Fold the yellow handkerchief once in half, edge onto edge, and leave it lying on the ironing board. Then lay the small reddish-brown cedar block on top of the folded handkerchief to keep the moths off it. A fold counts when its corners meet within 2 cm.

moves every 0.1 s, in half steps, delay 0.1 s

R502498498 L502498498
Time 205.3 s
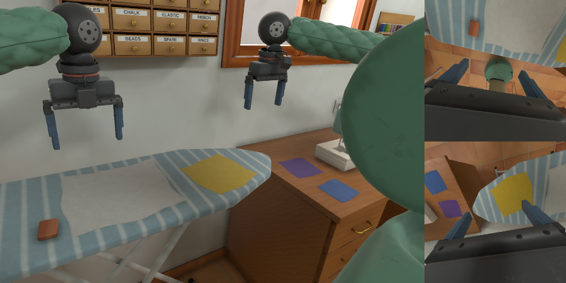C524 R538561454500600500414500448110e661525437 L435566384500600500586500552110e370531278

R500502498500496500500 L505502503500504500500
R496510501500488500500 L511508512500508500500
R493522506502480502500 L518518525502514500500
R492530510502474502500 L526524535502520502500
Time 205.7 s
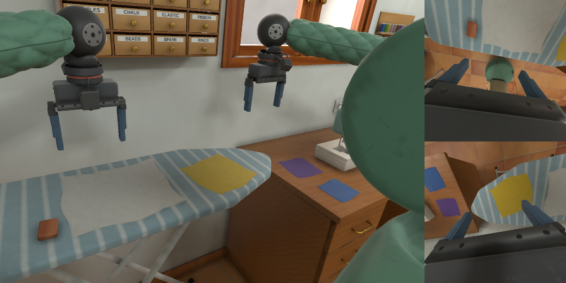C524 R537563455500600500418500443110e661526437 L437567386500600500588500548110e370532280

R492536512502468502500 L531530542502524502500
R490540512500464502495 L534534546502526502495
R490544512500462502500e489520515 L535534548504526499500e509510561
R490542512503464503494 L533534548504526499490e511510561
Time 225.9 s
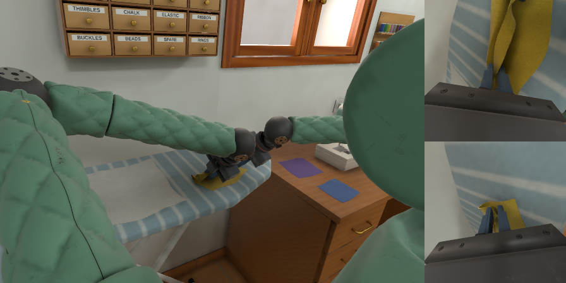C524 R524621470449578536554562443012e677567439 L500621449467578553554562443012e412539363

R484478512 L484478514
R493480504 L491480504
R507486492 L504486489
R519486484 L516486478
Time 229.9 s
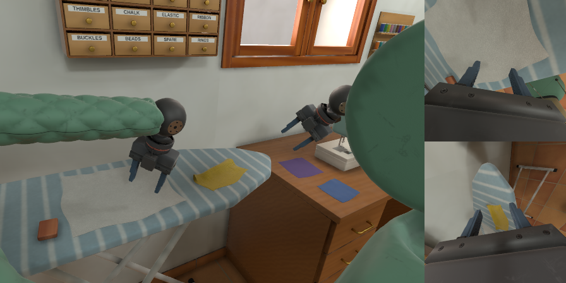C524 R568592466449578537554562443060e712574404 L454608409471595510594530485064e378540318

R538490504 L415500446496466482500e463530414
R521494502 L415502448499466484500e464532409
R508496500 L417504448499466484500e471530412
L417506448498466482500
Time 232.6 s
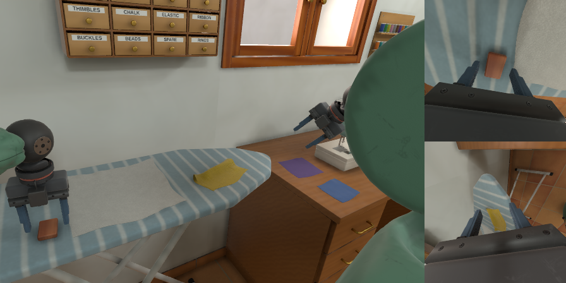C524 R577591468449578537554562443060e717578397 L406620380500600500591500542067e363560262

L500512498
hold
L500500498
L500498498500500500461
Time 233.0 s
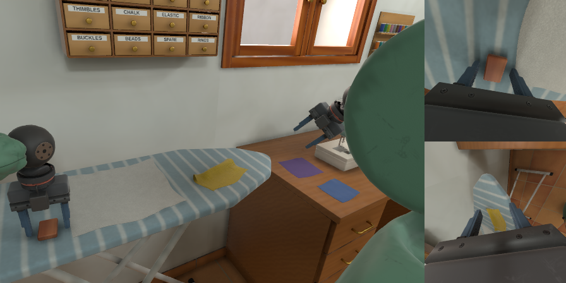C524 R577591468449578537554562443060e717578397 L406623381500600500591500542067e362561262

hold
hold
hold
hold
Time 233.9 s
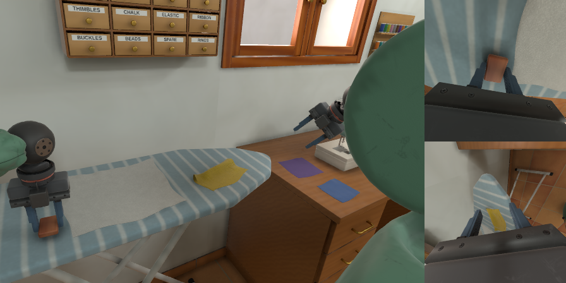C524 R577591468449578537554562443060e717578397 L407620381500600500591500542039e363560262

hold
hold
hold
hold
hold
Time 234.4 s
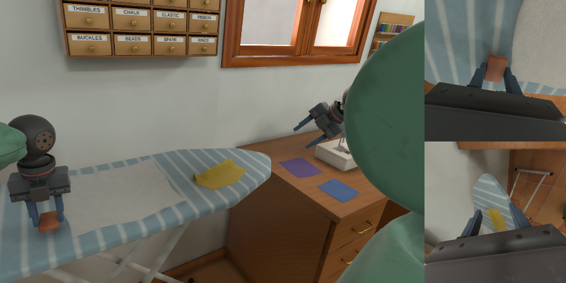C524 R577591468449578537554562443060e717578397 L407617381500600500591500542039e363558263

L499498496
hold
L499498496
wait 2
L516490509
L533482522500502500500
L551478536500510500500
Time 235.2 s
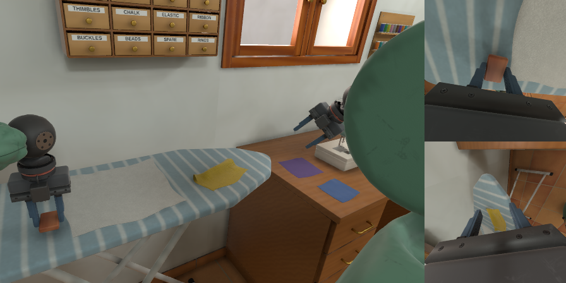C524 R577590468449578537554562443060e717578397 L408617382500600500591500542039e363558264

R502498498 L565478546500516500500
L577480553500524500500e512476594
L583484556502530500500e517476601
L586486557502530500500e519482600
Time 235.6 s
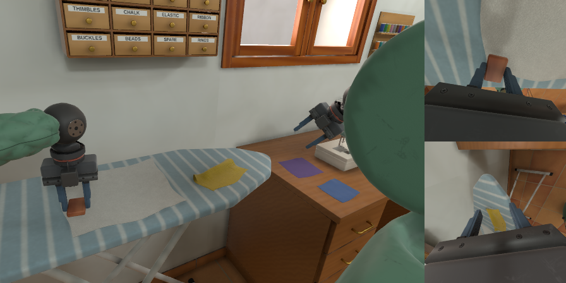C524 R577591468449578537554562443060e717578397 L422613392500600499595500531039e364554280

L584488558500530500500e524488605
R497496497 L582490560500530500500e529490606
R498496498 L584492560502530498500e532492602
L586492559502530498500e538492604
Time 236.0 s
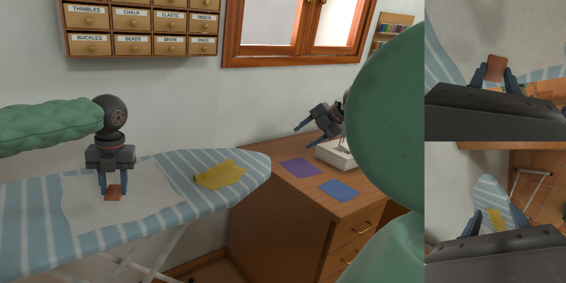C524 R577591468449578537554562443060e717578397 L440611405499600500600501508039e369550301

L586494559502530500500e542496603
L589494561502532500500e547500605
R499496496 L584494560500530500500e550500600
L584494560500530500500e556500601
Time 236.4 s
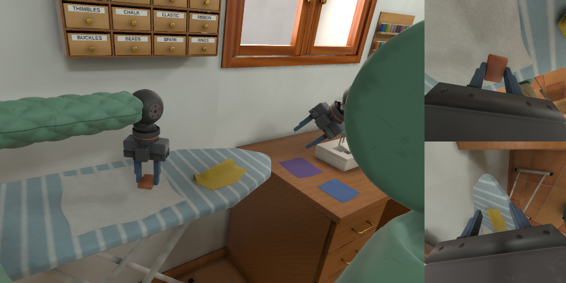C524 R577591468449578537554562443060e717578397 L460610419500600500599500485039e378548323

L584496558502530500500e559504596
L586496559502532500500e563506595
L586496559502532500500e567508592
L584494560502530500500e570508587
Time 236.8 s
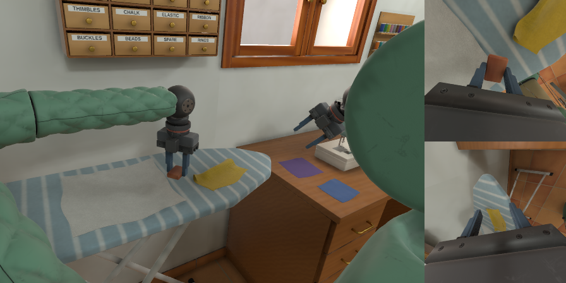C524 R577591468449578537554562443060e717578397 L479610433500600499593500462039e390547343

L587496561502530500500e576512588
L587498561502530500500e579514585
L586500559502530500500e580512579
L586504559500522500500e584516576
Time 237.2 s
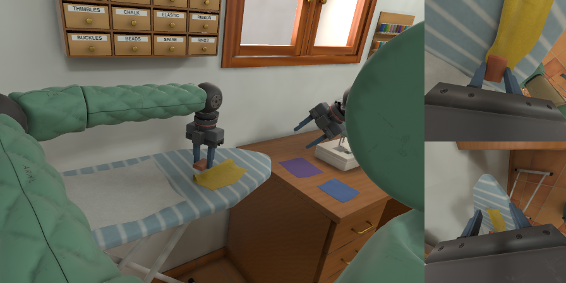C524 R577591468449578537554562443060e717578397 L497609447500600500582500442039e405548360

L581512556500512500500e582520570
L567530545502506500500e572524558
L548544533
L528544518
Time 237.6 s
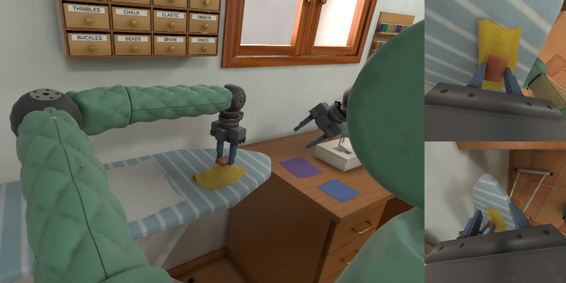C524 R577591468449578537554562443060e717577398 L515613459499600499574500433039e422550374

L512532508
L504520501
L502512500
hold
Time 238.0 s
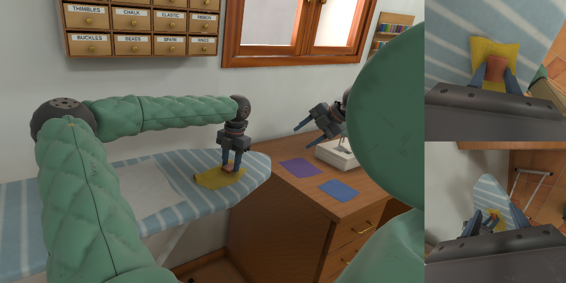C524 R577591468449578537554562443060e716578398 L519621463500600500574500433039e425555377

hold
hold
L499498496
hold
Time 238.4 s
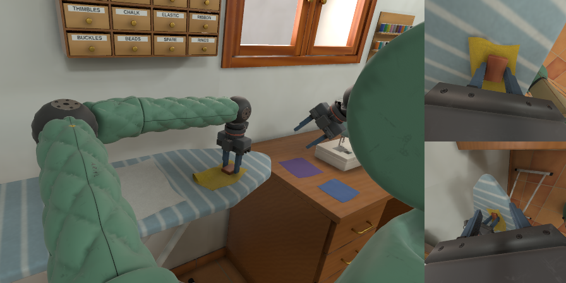C524 R577591468449578537554562443060e717578397 L519622463500600500574500433039e426556378

hold
L500496498500500500517
hold
hold
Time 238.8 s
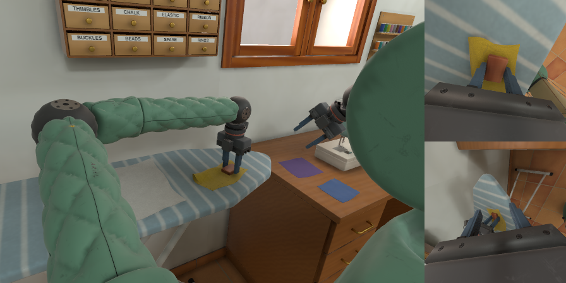C524 R577591468449578537554562443060e716578398 L520622463500600500574500433039e426556378

hold
L497494497
L497484497
L497470495
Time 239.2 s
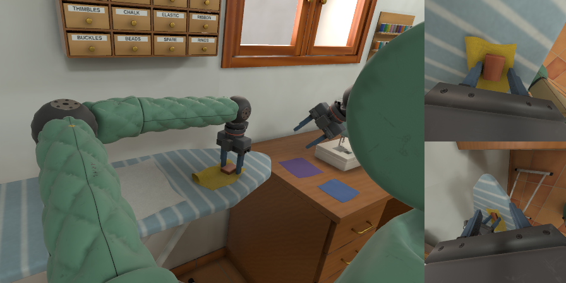C524 R577591468449578537554562443060e716578398 L519622463500600500574500433056e426556378

L495452485e502480498
L488438474e494468489
L481430457
L471430443
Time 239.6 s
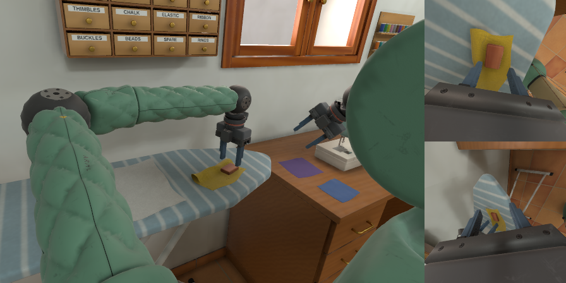C524 R577591468449578537554562443060e717577398 L518611459500600500574500433056e424550375

L465432432
L465446430
L471460441e469482470
L481472457e479486478
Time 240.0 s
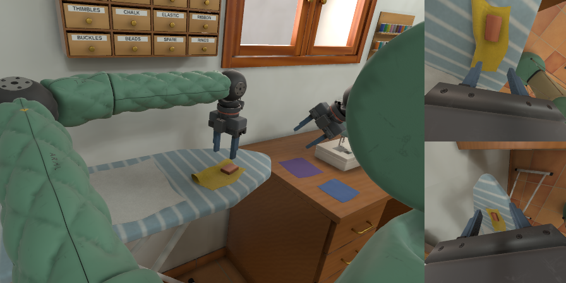C524 R577591468449578537554562443060e717578397 L510599445500600501574500433056e413544366

L491486477
hold
R500496498
hold
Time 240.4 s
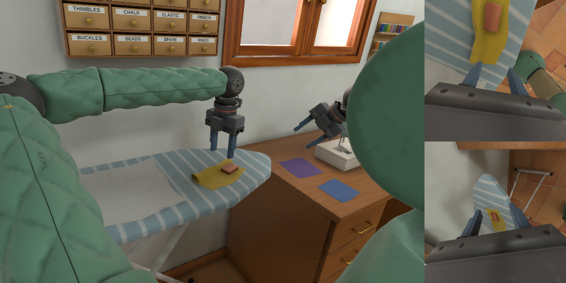C524 R577591468449578537554562443060e717577397 L509596441500600500574500433056e410541362

hold
L499496494
hold
L499496496
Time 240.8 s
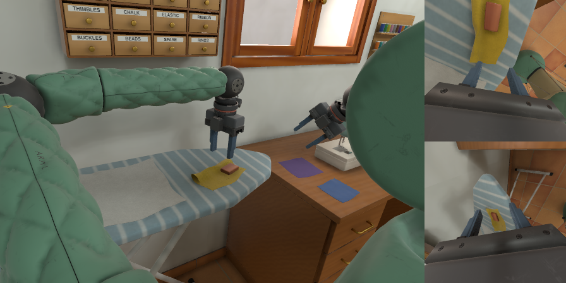C524 R577591468449578537554562443060e717577397 L509596441500600500574500433056e410541362

L500496498
hold
hold
hold
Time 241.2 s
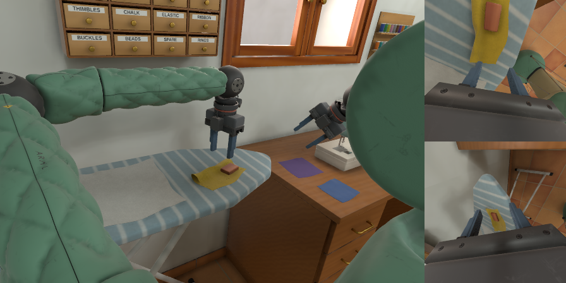C524 R577591468449578537554562443060e717577397 L509596441500600500574500433056e410541362

hold
hold
hold
hold
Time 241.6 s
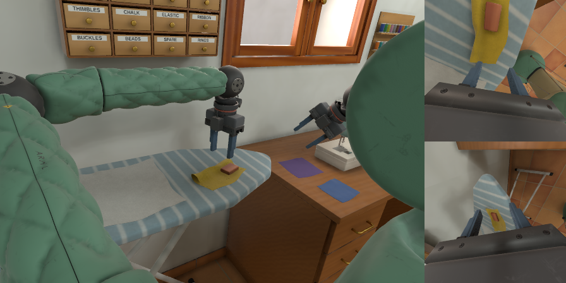C524 R577591468449578537554562443060e717577397 L509596441500600500574500433056e410541362

done
